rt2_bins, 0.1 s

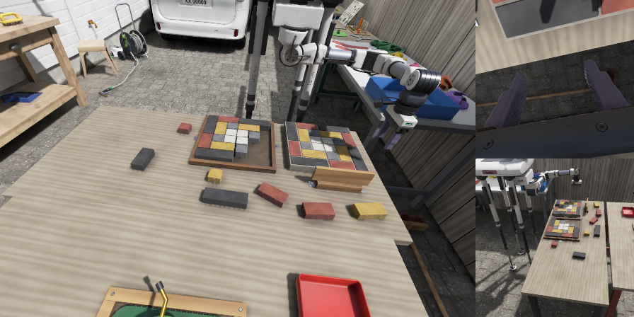R 641 350 937, 0 0 -100, -100 0 0, 64. Base. Camera 1338 -164 1405, -74 -3 -68, -9 99 6

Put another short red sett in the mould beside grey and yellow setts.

0 138 118 128 128 128 130 108 128 128 128
